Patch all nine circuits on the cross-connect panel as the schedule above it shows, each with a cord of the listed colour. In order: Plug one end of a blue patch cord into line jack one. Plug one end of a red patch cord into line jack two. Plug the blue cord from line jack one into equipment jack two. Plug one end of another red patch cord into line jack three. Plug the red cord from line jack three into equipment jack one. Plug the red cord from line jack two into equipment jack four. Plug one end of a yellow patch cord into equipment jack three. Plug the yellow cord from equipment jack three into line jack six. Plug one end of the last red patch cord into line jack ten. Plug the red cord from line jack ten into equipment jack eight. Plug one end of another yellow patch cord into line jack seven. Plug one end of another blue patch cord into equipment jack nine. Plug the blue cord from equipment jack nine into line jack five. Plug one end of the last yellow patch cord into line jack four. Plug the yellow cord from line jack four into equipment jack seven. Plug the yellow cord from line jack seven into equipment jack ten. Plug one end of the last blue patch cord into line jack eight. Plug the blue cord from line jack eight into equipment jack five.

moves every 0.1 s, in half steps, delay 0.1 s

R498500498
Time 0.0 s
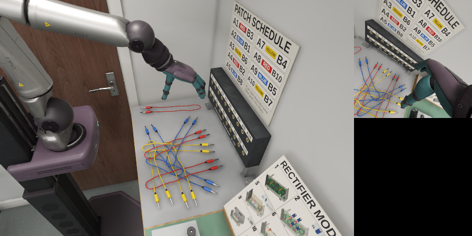C544 R508608393500600500598500521096t515488623i521606624m504606625r487607622l472604602e396533381

Rm500498500
Ri498500500m500481499r500489501l500498501
Ri496500500m500456485r500458494l502476507
Ri495500500m502445462r502437467l506446496
Rm502459456r503450448l507439468
Ri498500500m502483469l505462455
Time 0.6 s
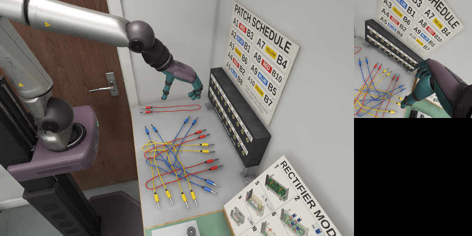C544 R507608393500600500598500521080t515488623i517606624m504561609r488562613l474576609e396533381

Rl501489465
Rm500499494l500500486
Rm500500496r500501495l501500495
Rl501501496 B500505500
Rl500501497 B499516500
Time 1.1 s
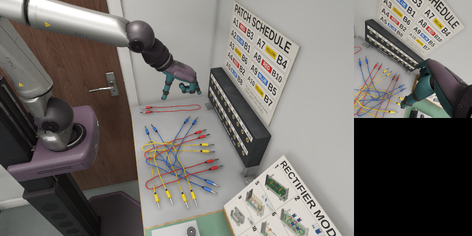C544 R507608393500600500598500521072t515488623i515605624m506543576r490540569l479538562e396533381

Rr500500499l500501499 B498527500
B498530499
B499520499
hold
hold
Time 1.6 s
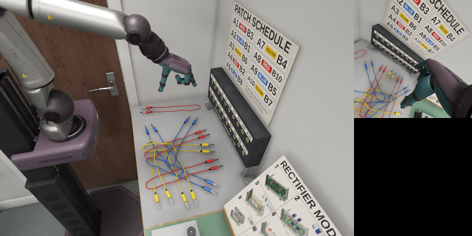C544 R504608405500600499598500521072t515488623i515605624m506544575r490540566l479539560e393533392

hold
hold
hold
hold
hold
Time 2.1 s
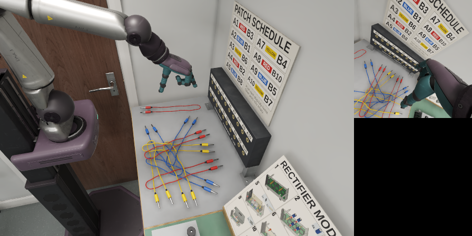C544 R505608403500600500598500521072t515488623i515605624m506544575r490540566l479539560e393533391

hold
R507506512504500498500t500506502i500494502
R518514527508500496500t500512501i500489501
R529524546514500497500i500488501
R539530558518500495500t500511499i500489496
